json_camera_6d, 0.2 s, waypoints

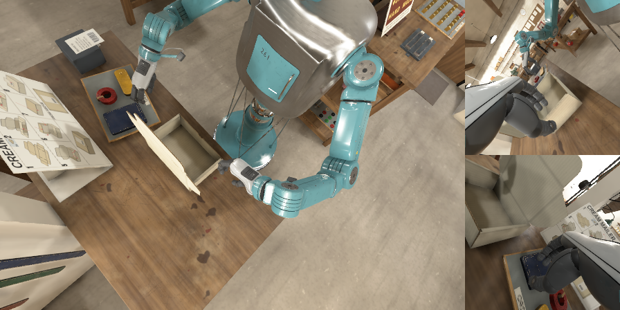R -305 -210 798, -27 36 89, -41 80 -45, 34, tips 15 22 124, 21 72 125, 4 71 125. L -8 66 708, -43 27 86, 61 79 6, 34, tips 16 -23 124, 21 -71 126, 4 -71 125. Base. Camera 822, 16 -34 -93
{"right": {"position": [-0.305, -0.210, 0.798], "rotation": [0.872, 0.483, 0.073, -0.405, 0.798, -0.446], "gripper": 0.034, "thumb": [0.015, 0.022, 0.124], "index": [0.021, 0.072, 0.125], "middle": [0.004, 0.071, 0.125]}, "left": {"position": [-0.008, 0.066, 0.708], "rotation": [0.667, -0.547, 0.505, 0.606, 0.794, 0.059], "gripper": 0.034, "thumb": [0.016, -0.023, 0.124], "index": [0.021, -0.071, 0.126], "middle": [0.004, -0.071, 0.125]}, "base": [0.000, 0.000, 0.000]}

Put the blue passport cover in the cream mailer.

{"right": {"position": [-0.319, -0.203, 0.800], "rotation": [0.795, 0.606, 0.020, -0.544, 0.728, -0.418], "gripper": 0.034, "thumb": [0.015, 0.022, 0.124], "index": [0.021, 0.072, 0.125], "middle": [0.005, 0.072, 0.125]}, "left": {"position": [-0.008, 0.066, 0.708], "rotation": [0.667, -0.547, 0.505, 0.606, 0.794, 0.060], "gripper": 0.034, "thumb": [0.015, -0.023, 0.124], "index": [0.021, -0.071, 0.126], "middle": [0.004, -0.072, 0.125]}, "base": [0.000, 0.000, 0.000]}
